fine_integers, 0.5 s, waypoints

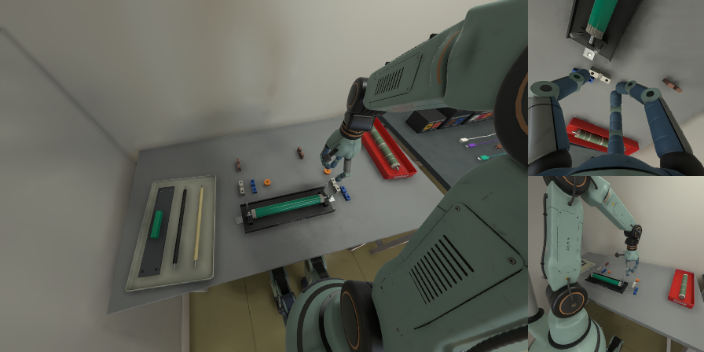R 344 -116 117, 0 1 -100, 100 -1 0, 28, tips 0 -49 147, 8 4 146, -8 4 146. Base. Head -14 56. Camera 51 193 591, 54 -14 -83, -24 -97 0
34377,-11564,11658,-22301,-22035,-201,2831,0,-4925,14673,772,385,14618,-756,408,14611,0,0,0,-2455,9779

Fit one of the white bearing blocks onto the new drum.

35297,-15299,5258,-22453,-21927,-29,2752,0,-4901,14671,739,390,14600,-730,420,14597,-15,5,0,-2452,9773
